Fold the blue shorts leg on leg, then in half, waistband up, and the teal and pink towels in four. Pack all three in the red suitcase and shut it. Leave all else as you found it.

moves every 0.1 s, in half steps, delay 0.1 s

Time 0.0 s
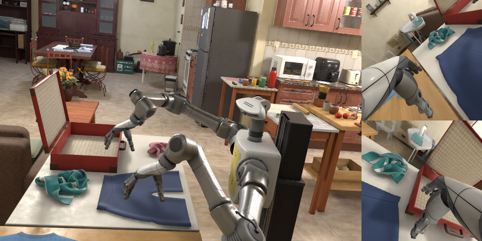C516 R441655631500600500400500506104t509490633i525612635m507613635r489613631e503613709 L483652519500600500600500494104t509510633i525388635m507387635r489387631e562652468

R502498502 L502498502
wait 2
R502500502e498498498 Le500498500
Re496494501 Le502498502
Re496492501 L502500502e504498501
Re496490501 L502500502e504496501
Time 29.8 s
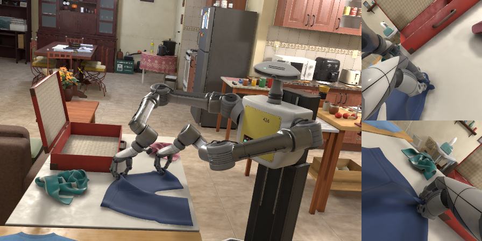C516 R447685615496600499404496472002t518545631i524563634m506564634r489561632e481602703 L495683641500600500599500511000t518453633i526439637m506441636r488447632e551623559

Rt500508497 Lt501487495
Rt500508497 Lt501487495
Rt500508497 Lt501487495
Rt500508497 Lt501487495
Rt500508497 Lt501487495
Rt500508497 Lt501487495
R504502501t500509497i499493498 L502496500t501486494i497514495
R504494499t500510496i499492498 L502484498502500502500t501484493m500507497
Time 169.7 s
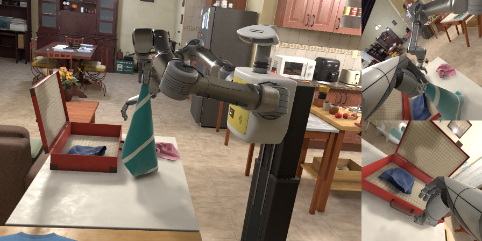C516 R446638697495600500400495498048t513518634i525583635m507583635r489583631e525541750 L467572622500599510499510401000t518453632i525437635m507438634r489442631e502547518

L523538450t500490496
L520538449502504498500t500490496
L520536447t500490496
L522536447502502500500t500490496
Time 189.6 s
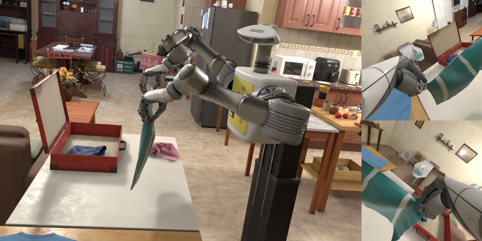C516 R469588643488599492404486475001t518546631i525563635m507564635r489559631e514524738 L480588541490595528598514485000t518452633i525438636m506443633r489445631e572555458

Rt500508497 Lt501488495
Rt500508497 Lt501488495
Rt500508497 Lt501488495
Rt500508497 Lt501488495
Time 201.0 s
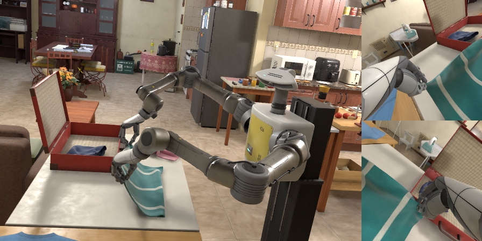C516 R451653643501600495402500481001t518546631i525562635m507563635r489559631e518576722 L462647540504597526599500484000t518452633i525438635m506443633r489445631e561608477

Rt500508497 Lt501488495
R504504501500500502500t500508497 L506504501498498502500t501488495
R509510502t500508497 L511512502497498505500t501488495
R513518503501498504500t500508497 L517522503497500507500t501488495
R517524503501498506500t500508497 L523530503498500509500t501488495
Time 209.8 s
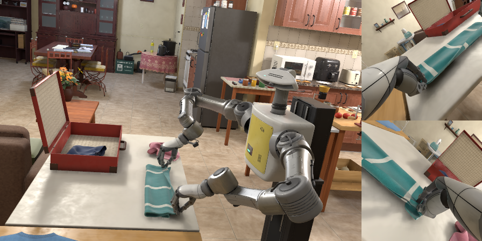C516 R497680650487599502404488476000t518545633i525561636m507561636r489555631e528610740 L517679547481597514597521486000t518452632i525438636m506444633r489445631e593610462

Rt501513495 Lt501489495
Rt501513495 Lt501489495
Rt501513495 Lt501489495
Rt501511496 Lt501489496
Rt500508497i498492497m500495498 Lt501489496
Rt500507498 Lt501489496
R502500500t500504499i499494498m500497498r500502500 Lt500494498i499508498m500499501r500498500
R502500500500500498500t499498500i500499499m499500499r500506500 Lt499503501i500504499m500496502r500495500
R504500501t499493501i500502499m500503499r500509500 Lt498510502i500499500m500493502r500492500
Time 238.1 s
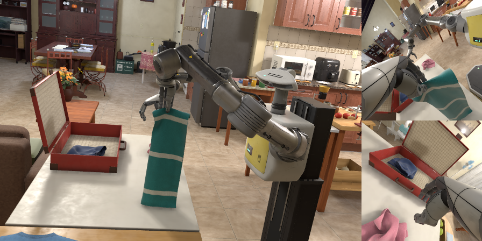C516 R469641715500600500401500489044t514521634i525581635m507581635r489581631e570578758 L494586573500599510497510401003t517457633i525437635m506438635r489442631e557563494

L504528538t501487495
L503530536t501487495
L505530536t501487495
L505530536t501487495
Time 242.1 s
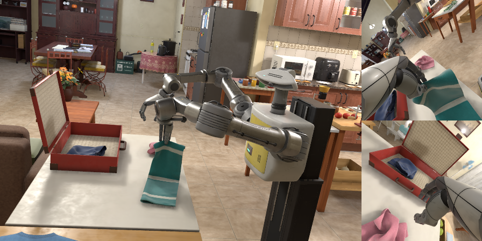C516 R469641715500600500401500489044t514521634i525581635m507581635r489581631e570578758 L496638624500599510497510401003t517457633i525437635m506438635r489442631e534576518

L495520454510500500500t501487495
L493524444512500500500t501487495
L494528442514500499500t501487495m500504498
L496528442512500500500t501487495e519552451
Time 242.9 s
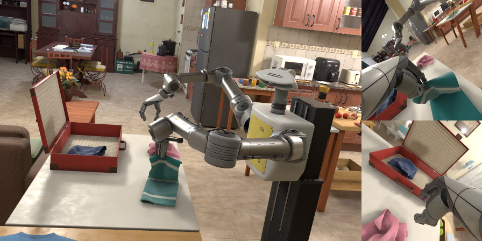C516 R469641715500600500401500489044t514521634i525581635m507581635r489581631e570578758 L493649604500596527497527404003t517457633i525437635m506438635r489442631e542594497

L499528443510500500500t501488495e524548467
L499530445510500500500t501488496e524548469
L499532447510500500500t501488496e527550470
L500536449510502498500t501488496e525552474
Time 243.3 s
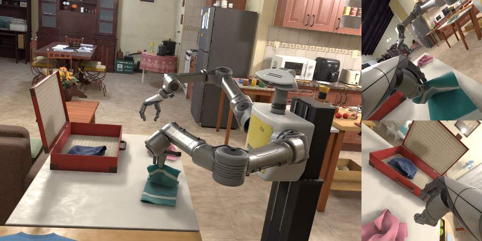C516 R469641715500600500401500489044t514521634i525581635m507581635r489581631e570578758 L492654593500594533498533406003t518457633i525437635m506438635r489442631e548604489

L499542453512502498500t501488495e523556481
L497546458512500500500t501488495e518554488
L500550461512500500500t501488496e518554490
L501548465510500500500t501488496
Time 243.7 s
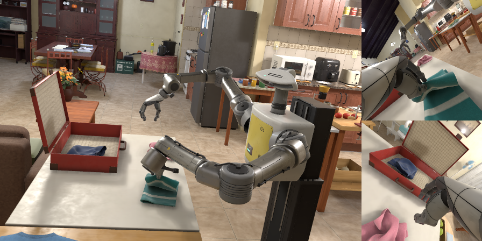C516 R469641715500600500401500489044t514521634i525581635m507581635r489581631e570578758 L491664582501591542497542409003t518456633i525437635m506438635r489442631e554615484

L500546471508500500500t501488496
L500538478508500498500t501488495
L503530485506500499500t501488495
L502518489t501488495
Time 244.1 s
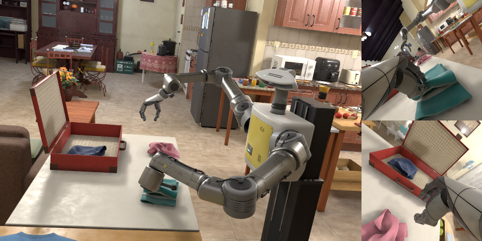C516 R469641715500600500401500489044t514521634i525581635m507581635r489581631e570578758 L491674576501588548497548413003t518456633i525437635m506438635r489442631e558625483

Lt501488496
L502502498t501488496
Lt501488496
Lt501488495
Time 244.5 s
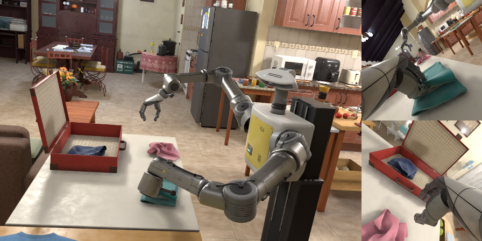C516 R469641715500600500401500489044t514521634i525581635m507581635r489581631e570578758 L491676575501587549498549413003t518456633i525437635m506437635r489442631e558628483

Lt501488495m500505498
Lt501488495
L504498499502500500500t500490496i499509497m500504498
L504496497t500491497i499508498m500504499
Lt500492497
L502496498t500496498i499505498m500502499r500498501
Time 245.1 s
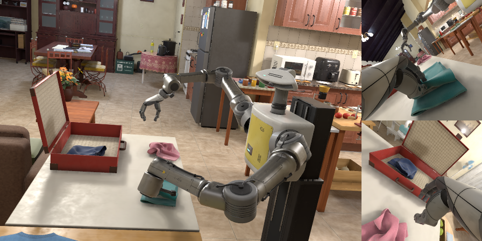C516 R469641715500600500401500489044t514521634i525581635m507581635r489581631e570578758 L491676575502587550498550413003t518456633i525437635m507437635r489442631e558628483

L502496498t499503500i500500499m500499499r500494501
Lt498509501i500495500m500494500r500490500
L504496497t498510501i500494500m500494500r500491500
hold
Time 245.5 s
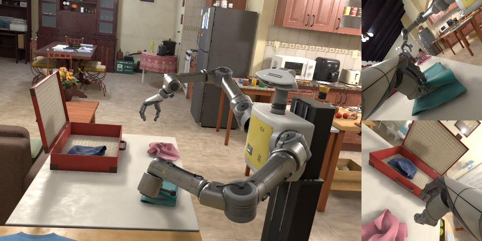C516 R469641715500600500401500489044t514521634i525581635m507581635r489581631e570578758 L491676575502587550498550413009t517461633i525436635m507436635r489437632e559628483

L502498500t499503500i500498500
hold
Lt500502500i500497500m500497500r500497500
L502496498
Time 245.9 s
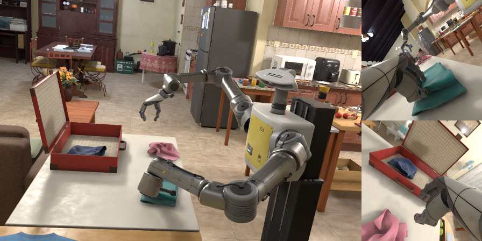C516 R469641715500600500401500489044t514521634i525581635m507581635r489581631e570578758 L491676575502587550498550413020t516468634i525431635m507432635r489431632e559628483

Lt499503500i500497500m500497500r500497500
L504496497t499504500i500496500m500496500r500496500
Li500498500
L502496498t499505500i500495500m500495500r500495500
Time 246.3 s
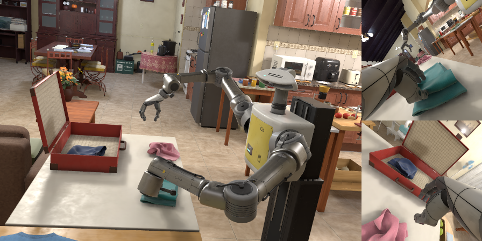C516 R469641715500600500401500489044t514521634i525581635m507581635r489581631e570578758 L491675574502587550498550413029t515472634i525427635m507427635r489426632e559628482

Lr500496500
hold
hold
hold
L502494491t500502500i500498500m500498500r500498500
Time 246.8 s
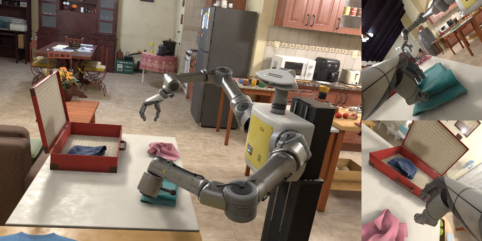C516 R469641715500600500401500489044t514521634i525581635m507581635r489581631e570578758 L491675574502587550498550413037t514476634i525422635m507423635r489422632e559628482

L503490485498500500500
L502484479496500501500t499504500i500496500m500496500r500496500e501478494
L501476477494500501500t500502500i500498500m500498500r500499500
L501468484490500500500t499505500i500496500m500495500r500496500
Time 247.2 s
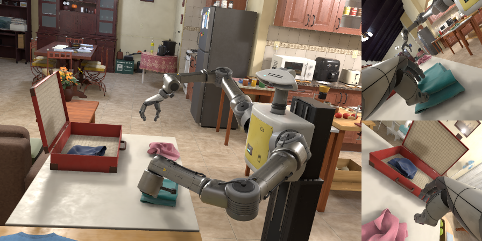C516 R469641715500600500401500489044t514521634i525581635m507581635r489581631e570578758 L491673571501588548498548412043t514479634i525419635m507420635r489419632e559625481

L502464491488500500500t500502500i500499500m500498500r500499500
L502462498486500501500t499504500i500496500m500496500r500496500
L502462500484500501500t500502500i500498500m500499500r500498500
L502464502486500501500t500503500i500497500m500498500r500497500
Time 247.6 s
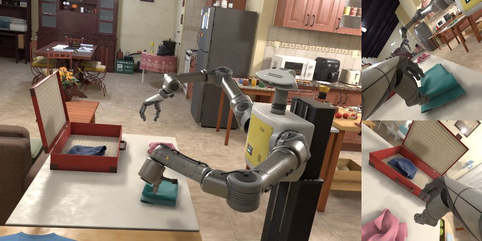C516 R469641715500600500401500489044t514521634i525581635m507581635r489581631e570578758 L491665569501592540498540408050t513482634i525416635m507416635r489416632e559617480

L502470502488500500500
L502476500490500500500
L502484500
L504492499498500500500
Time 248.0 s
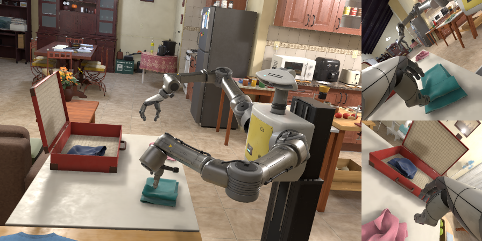C516 R469641715500600500401500489044t514521634i525581635m507581635r489581631e570578758 L491660569501595531498531405054t513484634i525414635m507415635r489414632e558610480

L504496499
hold
hold
L503498516496500501500e487488509
L505498536492500500500t500499500i500501500m500501500r500501500e475478519
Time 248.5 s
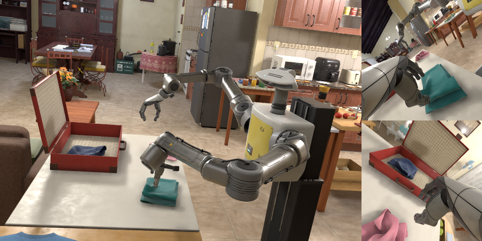C516 R469641715500600500401500489044t514521634i525581635m507581635r489581631e570578758 L491659569501595531498531405054t513484634i525414635m507414635r489414632e558609480

L507498556488500500500e467474529
L507498566486500501500t500498500r500502500e461476537
L509500572484500501500t500496500i500501500e458470543
L509500572484500503500t500492499i500504500m500502500e457468548
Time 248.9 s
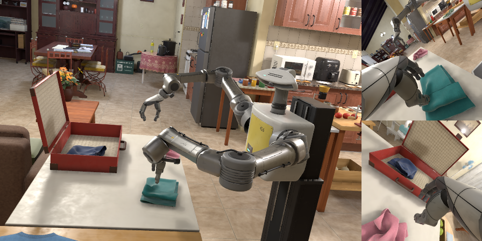C516 R469641715500600500401500489044t514521634i525581635m507581635r489581631e570577758 L492660580501597523497523403052t513483634i525415635m507415635r489415632e551603486

L511502573484500503500t500501500i500500501m499500500r500501500e457468552
L511504573484500501500t500496500i500503500m500502500r500502500e457466558
L510510569484500501500t500502501i500501500e456470564
L510518569484500501500e457478568
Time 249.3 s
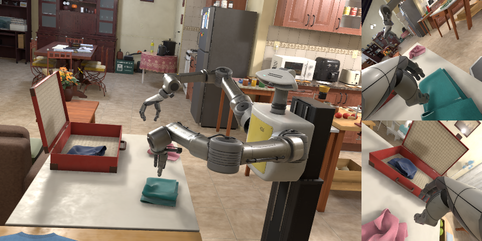C516 R469641715500600500401500489044t514521634i525581635m507581635r489581631e570578758 L493661595501599511497511401047t514480634i525417636m506416635r489416632e542596497

L509526565484498501500m500501500e459484570
L508532560486498503500t500500499i500501500m500501500r500501500e463488569
L508534549488498502500t500499500
L508530541490498502500
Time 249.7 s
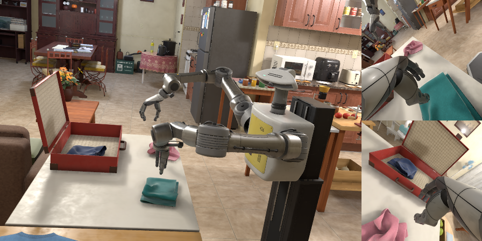C516 R469641715500600500401500489044t514521634i525581635m507581635r489581631e570578758 L494665608501600499498499400046t514480634i525418635m507418635r489417632e533591512

L506522529492500502500
L504516520494500501500
L504508509
hold
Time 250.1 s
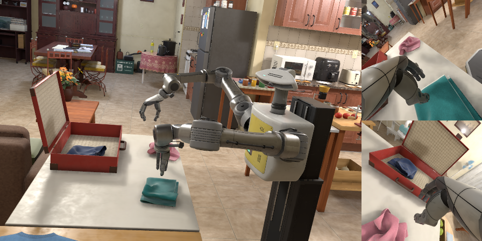C516 R469641715500600500401500489044t514521634i525581635m507581635r489581631e570578758 L495672616500600492498492400044t514479634i525419635m507419635r489418632e529591521

L504498499500500502500
hold
hold
L502508498
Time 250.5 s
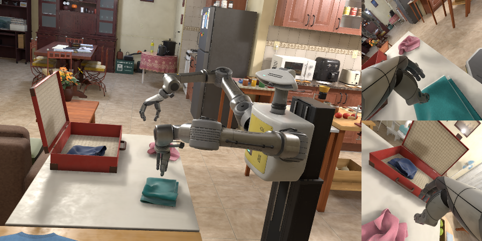C516 R469641715500600500401500489044t514521634i525581635m507581635r489581631e570578758 L496673617499600491499491400044t514479634i525419635m507419635r489418632e529591522

L502520498
L501530496
L501536496
L503534495e495518507
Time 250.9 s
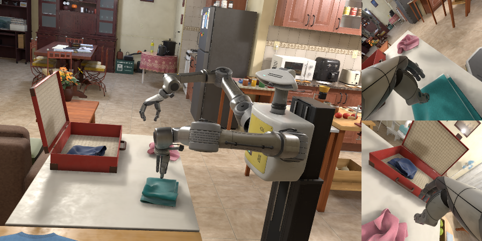C516 R469641715500600500401500489044t514521634i525581635m507581635r489581631e570578758 L495677617500600491499491400044t514479634i525419635m507419635r489418632e529593522

L503530495
L501520496
L504516497t500501500
hold
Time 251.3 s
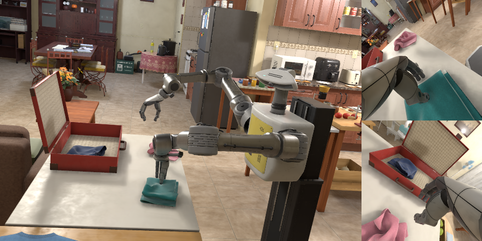C516 R469641715500600500401500489044t514521634i525581635m507581635r489581631e570578758 L495683616500600491499491400044t514478634i525419635m507419635r489418632e528597522

hold
hold
hold
L503506495500500500500t500499500i500502500m500501500r500503500
Lt501497500i500504500m500504500r500504500
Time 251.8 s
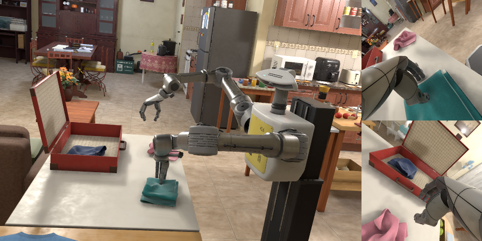C516 R469641715500600500401500489044t514521634i525581635m507581635r489581631e570578758 L495683616499600491499491400044t514479634i525419635m507419635r489418632e528597523

L503506493498500498500t501497500i500504500m500504500r500504500
L503506493498500498500t500499500i500501500m500499500r500504500
L503506495498500500500t500493499i500503499m500501500r500504500
L503504495498500500500t500500501i500503500m500503500
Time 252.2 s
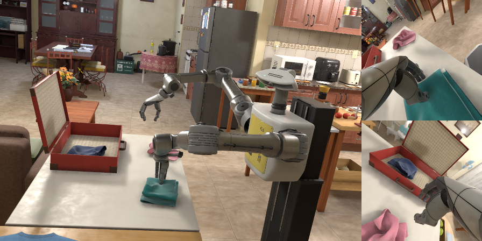C516 R469641715500600500401500489044t514521634i525581635m507581635r489581631e570578758 L495684615499599488499488401037t514476634i525423635m507422635r489423632e528596523

L503504495t500498501i500504500r500503500
L503506495498500498500t500498501i500503501m500504501r500504500
Lt501497500i500504500m500504500
L503506493498500500500t501496500i500505500m500505500r500504500
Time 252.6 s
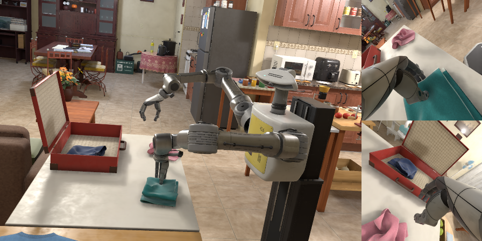C516 R469641715500600500401500489044t514521634i525581635m507581635r489581631e570578758 L495684615499599486499486401032t515473634i525426635m507425635r489427632e528595524

L505506493498500500500i500505500m500506500
L505504493498500500500t501496500i500505500m500505500r500504500
L503506493498500498500t501496500i500505500m500505500r500504500
L503506493498500498500t501496500i500506499m500506499r500505500
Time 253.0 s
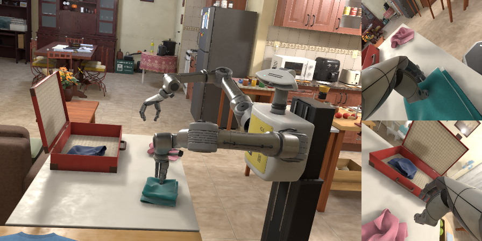C516 R469641715500600500401500489044t514521634i525581635m507581635r489581631e570578758 L495684614499599484499484401024t515471634i525431636m507431636r489431632e528594524

L505504493498500500500t501496500
L505506493498500500500t501494500i500506499m500505500r500504499
L503506493496500499500t501495500m500504500
Lt500500499i500505500m500505500r500504500
